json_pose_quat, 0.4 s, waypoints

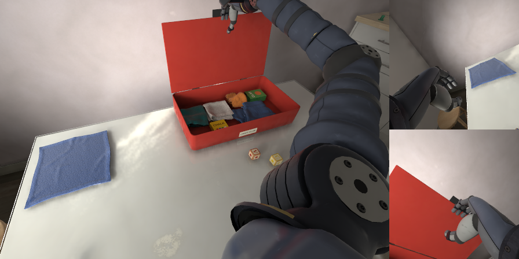R 587 -713 412, 41 -23 -88, 77 -43 47, 50, tips 15 14 125, 21 79 125, 4 80 125, -13 80 122, -28 81 109. L 472 252 224, 41 -26 -87, -87 18 -46, 30, tips 15 -25 124, 21 -69 125, 4 -70 125, -13 -69 122, -28 -72 109. Base. Head -45 46. Camera 107 -57 646, 49 -49 -72, -71 -71 0
{"right": {"position": [0.587, -0.713, 0.412], "rotation": [0.208, 0.837, 0.492, 0.121], "gripper": 0.050, "thumb": [0.015, 0.014, 0.125], "index": [0.021, 0.079, 0.125], "middle": [0.004, 0.080, 0.125], "ring": [-0.013, 0.080, 0.122], "little": [-0.028, 0.081, 0.109]}, "left": {"position": [0.472, 0.252, 0.224], "rotation": [0.087, -0.595, 0.763, -0.236], "gripper": 0.030, "thumb": [0.015, -0.025, 0.124], "index": [0.021, -0.069, 0.125], "middle": [0.004, -0.070, 0.125], "ring": [-0.013, -0.069, 0.122], "little": [-0.028, -0.072, 0.109]}, "base": [0.000, 0.000, 0.000], "head": [-0.784, 0.803]}

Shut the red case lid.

{"right": {"position": [0.654, -0.756, 0.439], "rotation": [0.270, 0.833, 0.459, 0.149], "thumb": [0.015, 0.015, 0.125]}, "left": {"thumb": [0.015, -0.024, 0.124], "ring": [-0.013, -0.070, 0.122], "little": [-0.027, -0.072, 0.109]}}
